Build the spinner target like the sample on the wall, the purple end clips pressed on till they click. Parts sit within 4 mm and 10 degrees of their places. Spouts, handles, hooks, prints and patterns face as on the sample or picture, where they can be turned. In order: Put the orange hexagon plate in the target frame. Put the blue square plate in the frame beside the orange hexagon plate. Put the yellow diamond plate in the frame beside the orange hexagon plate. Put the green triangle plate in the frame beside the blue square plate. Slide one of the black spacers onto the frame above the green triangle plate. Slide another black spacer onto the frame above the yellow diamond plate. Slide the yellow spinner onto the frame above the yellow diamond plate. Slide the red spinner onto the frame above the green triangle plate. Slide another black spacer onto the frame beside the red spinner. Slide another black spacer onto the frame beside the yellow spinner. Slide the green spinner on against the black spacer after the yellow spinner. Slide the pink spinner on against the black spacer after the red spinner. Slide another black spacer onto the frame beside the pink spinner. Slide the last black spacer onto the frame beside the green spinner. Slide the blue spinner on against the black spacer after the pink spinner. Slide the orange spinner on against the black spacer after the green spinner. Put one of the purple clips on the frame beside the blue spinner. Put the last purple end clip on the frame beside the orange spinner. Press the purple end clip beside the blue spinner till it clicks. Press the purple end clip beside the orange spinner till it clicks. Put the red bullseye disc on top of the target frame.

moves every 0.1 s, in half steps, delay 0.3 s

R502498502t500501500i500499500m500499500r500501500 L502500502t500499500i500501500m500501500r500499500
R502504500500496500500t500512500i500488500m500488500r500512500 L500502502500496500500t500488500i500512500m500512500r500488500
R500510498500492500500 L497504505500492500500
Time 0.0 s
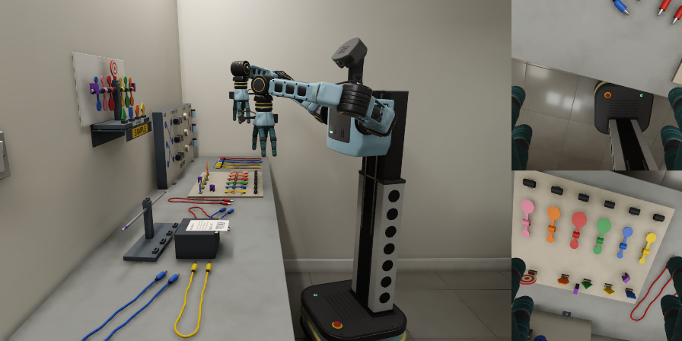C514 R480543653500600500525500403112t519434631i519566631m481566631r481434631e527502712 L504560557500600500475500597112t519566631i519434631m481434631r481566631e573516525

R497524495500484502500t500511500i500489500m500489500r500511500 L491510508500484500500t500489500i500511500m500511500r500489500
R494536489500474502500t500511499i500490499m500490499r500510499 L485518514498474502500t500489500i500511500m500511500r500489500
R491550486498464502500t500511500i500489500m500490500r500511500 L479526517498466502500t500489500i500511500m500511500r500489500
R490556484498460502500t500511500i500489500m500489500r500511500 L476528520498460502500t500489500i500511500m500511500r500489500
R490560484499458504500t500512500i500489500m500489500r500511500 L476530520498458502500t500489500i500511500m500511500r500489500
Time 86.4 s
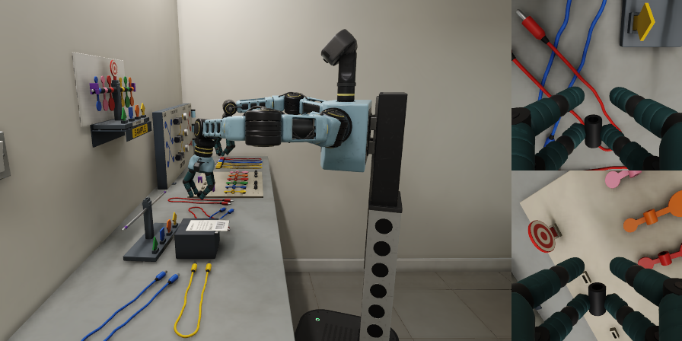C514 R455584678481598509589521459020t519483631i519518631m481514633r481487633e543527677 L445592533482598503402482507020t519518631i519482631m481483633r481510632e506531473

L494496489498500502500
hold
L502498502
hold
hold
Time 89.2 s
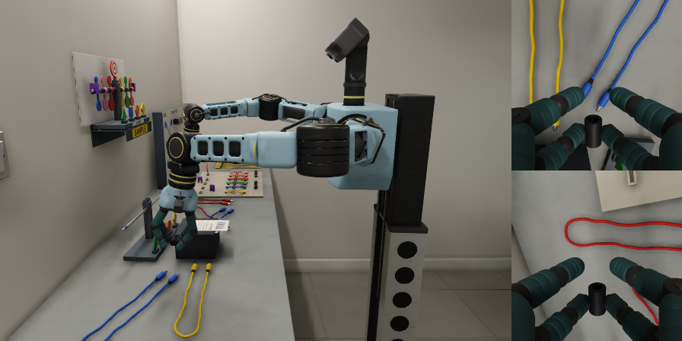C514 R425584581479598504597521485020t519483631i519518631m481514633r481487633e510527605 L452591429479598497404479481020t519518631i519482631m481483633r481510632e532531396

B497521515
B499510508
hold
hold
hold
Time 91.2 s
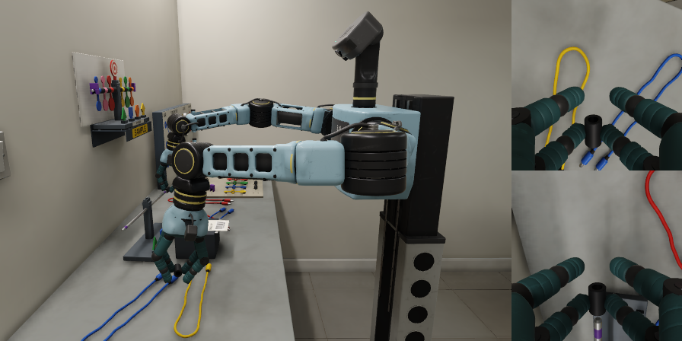C514 R421591548479598501597521492020t519483631i519518631m481514633r481487633e502530580 L460591405480598495406479474020t519518631i519482631m481483633r481510632e542531378

R502498500
R503498495498500500500
R502498491
R503498487
R502498483
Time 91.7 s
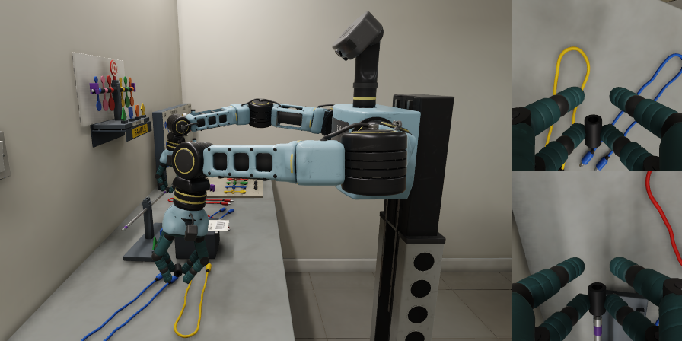C514 R421591548479598501597521492020t519483631i519518631m481514633r481487633e502530580 L460591405480598495406479474020t519518631i519482631m481483633r481510632e542531378

R501498477
R500500473
R500500469
R500500473
R500500480
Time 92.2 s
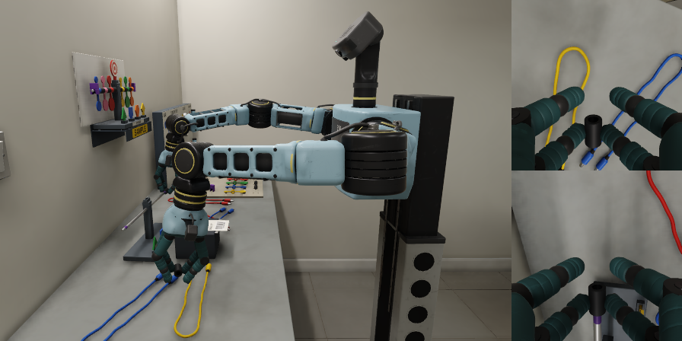C514 R421590543479598500597521492020t519483631i519518631m481514633r481487633e502530577 L460591405480598495406479474020t519518631i519482631m481483633r481510632e542531378

R502500489
hold
hold
hold
Rm500486495r500514495
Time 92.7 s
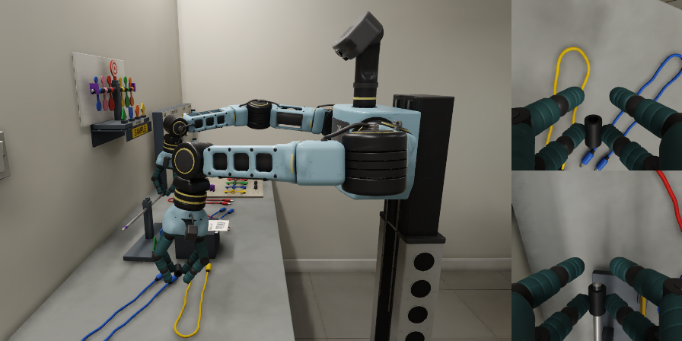C514 R420590539479598500597521492020t519483631i519518631m481514633r481487633e501530574 L460591405480598495406479474020t519518631i519482631m481483633r481510632e542531378

Rt500493502i500507502m500495499r500505499
Rt500477504i500522504m500516503r500483503
Rt500464502i500538502m500539502r500460502
Rt500462498i500540498m500549498r500450498
Rt500472496i500530496m500539495r500461495
hold
Ri500507498m500510497
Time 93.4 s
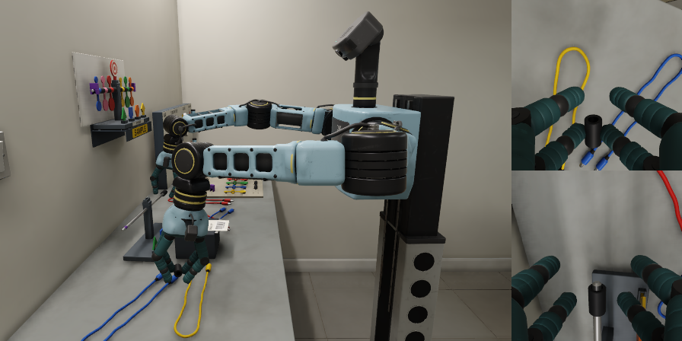C514 R420591539479598500597521492085t519449634i519550635m481544636r481456637e501530574 L460591405480598495406479474020t519518631i519482631m481483633r481510632e542531378

hold
R502496502t500506499i500495499m500495499r500504499 L502498500
R502484502t500512500i500488500m500488500r500511500 L499496488
R502468502t500511500r500511500 L494496473
R507454503500494500500t500512500i500489500m500489500r500511500 L487492448
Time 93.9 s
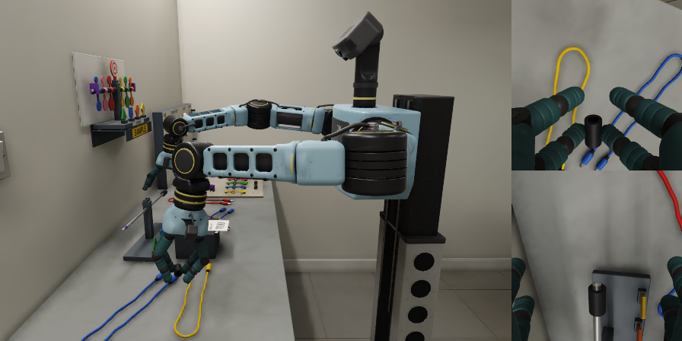C514 R420591539479598500597521492112t519435631i519565631m481565631r481436631e501530574 L460591405480598495406479474020t519518631i519482631m481483633r481510632e542531378

R509450504502486498500t500511500i500489500m500489500r500510500 L479490423
R513462503503476497500t500511496i500489498m500489498r500510498 L475486401
R515480503503466497500t500511488i500489492m500489492r500511492 L473486391500500502500
R519496504503460497500t500517482i500487486m500487486r500512487 L469484386
R520502506503458497500t500514485i500485483m500485483r500516483 L469486386500498502500
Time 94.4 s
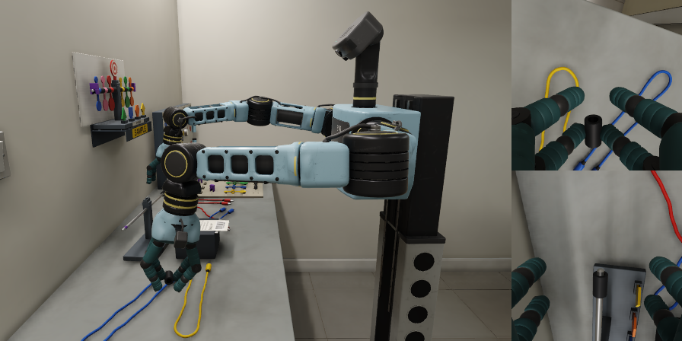C514 R421582539480598500598520500076t519455631i519547631m481547631r481452631e501527574 L456589392480598496406480474020t519518631i519482631m481483633r481510632e543531378

R520506506503456497500t500511489i500487486m500487486r500513486 L471484392
R519506504503456497500t500508494i500490490m500491490r500510489 L475486401
R519508504503456497500t500507497i500491494m500492494r500508494 L482488424
R519506504505456497500t500503498i500493496m500493496r500507496 L487492448
R520506506505456497500t500502499i500498498m500498498r500503498 L494494473
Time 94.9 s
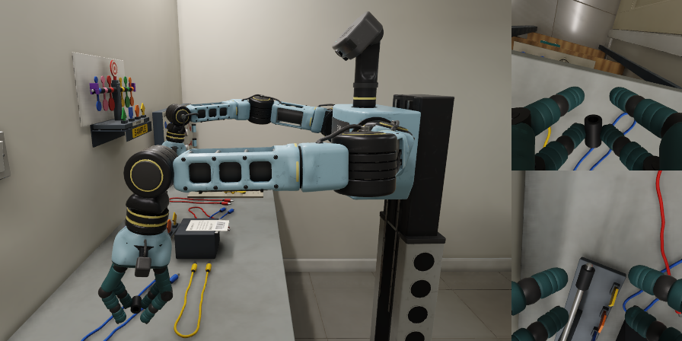C514 R425582540482598497593518531037t519475610i519528613m481528613r481472613e502527579 L450586367480598497406480473020t519518631i519482631m481483633r481510632e537532380

R520506506505456497500t500501500i500498499m500497499r500503499
R521506504503456495500t500502500i500497499m500497499r500503499
R519506504503456495500t500500501i500499500m500499500r500501500
R519506504503456497500i500499500m500499500r500501500
R519506504503456497500
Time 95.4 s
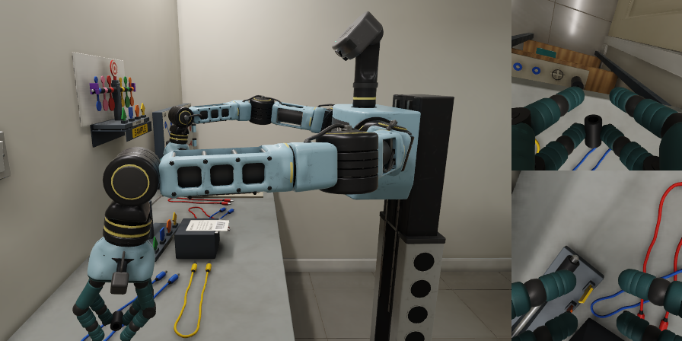C514 R429584540486599495577514562026t519479609i519522609m481521609r481479609e503528582 L448586360479598496406479473020t519518631i519482631m481483633r481510632e534532382

R519506504505456497500
R519506504505456497500t500500499
R520508506505456497500
R520508506503456497500
R519506504503456497500
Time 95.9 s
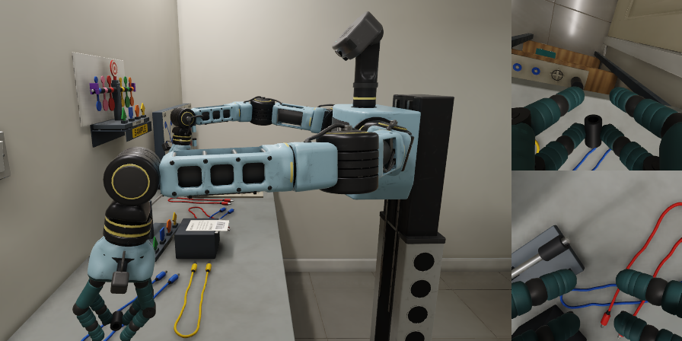C514 R432586541491599494552510585025t519479610i519521609m481521609r481479609e504528583 L448586360479598496406479473020t519518631i519482631m481483633r481510632e534532382

R519506504503456497500
R519506504503456497500
R519508504503456497500
R519512504505456497500e500500498
R519516504505456497500 Le493496504
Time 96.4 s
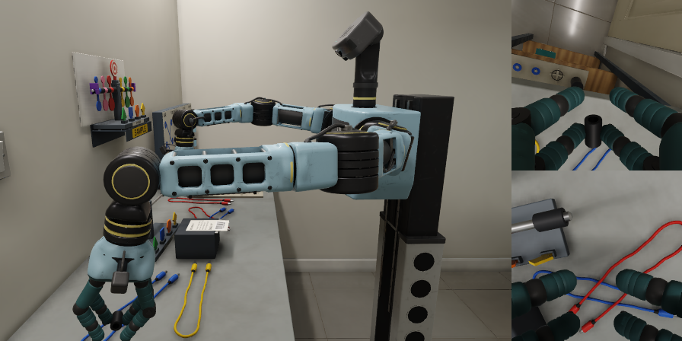C514 R436587541495600495521506598025t519479609i519521609m481521609r481479609e504529585 L448586360479598496406479473020t519518631i519482631m481483633r481510632e534532382

R519520502505456497500
R519524502503458497500
R519528504503458497500
R517526504503460497500
R515520503503468497500
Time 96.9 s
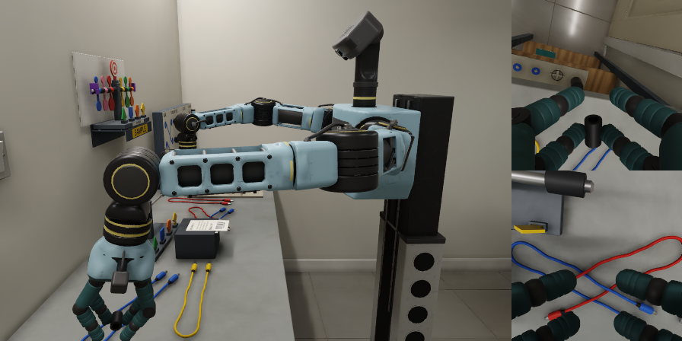C514 R440591542498600498487502599025t519479609i519521609m481521609r481479609e505530586 L448586360479598496406479473020t519518631i519482631m481483633r481510632e534531382

R511514502502478498500
hold
R505502503
hold
hold
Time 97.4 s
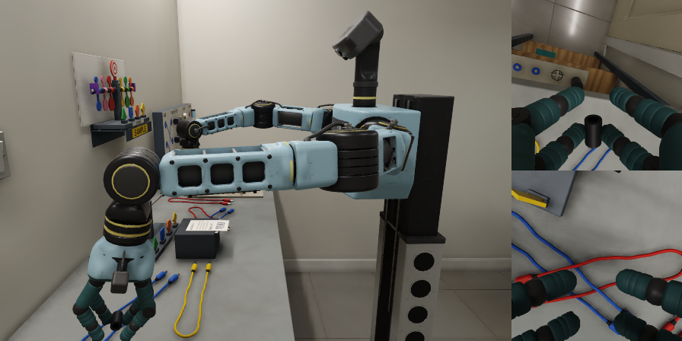C514 R443596542500600500465500594025t519479609i519521609m481521609r481479609e505532587 L448586360479598496406479473020t519518631i519482631m481483633r481510632e534531382

hold
B500498496
B500492484
B499484467
B498476452
B497470441
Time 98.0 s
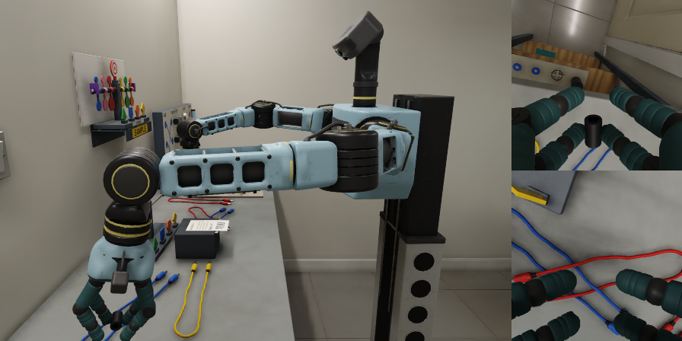C514 R443596544500600500466500594025t519479609i519521609m481521609r481479609e507532590 L447586361479598496406479474020t519518631i519482631m481483633r481510632e531531385

B497467434
L504498501500500500500 B497467433
B497469438
L503500495 B497474448
B498481461
